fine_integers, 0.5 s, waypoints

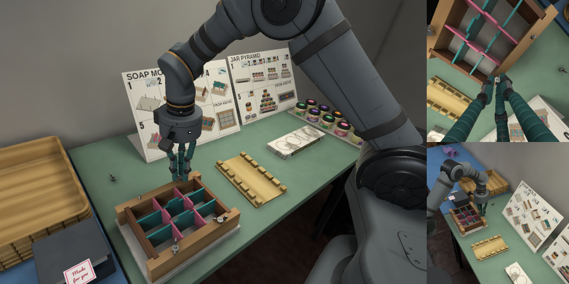R 532 -69 86, 0 0 -100, 32 95 0, 15. Base. Camera 163 255 539, 52 -64 -57, -74 -67 8
53152,-6938,8580,5105,30996,-43,1544,0,0,0

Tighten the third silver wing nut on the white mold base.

53118,-6993,8572,21218,23119,21,0,2,6,1
